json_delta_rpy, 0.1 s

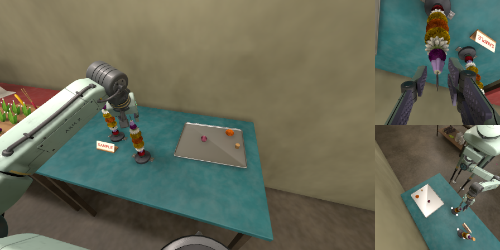R 667 302 251, 46 20 -87, -41 91 0, 32. Base. Head 8 39. Camera 241 11 599, 77 10 -63, 13 -99 0

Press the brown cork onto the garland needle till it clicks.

{"arm": {"position": {"x": -14.2, "y": -5.7, "z": 1.2}}}
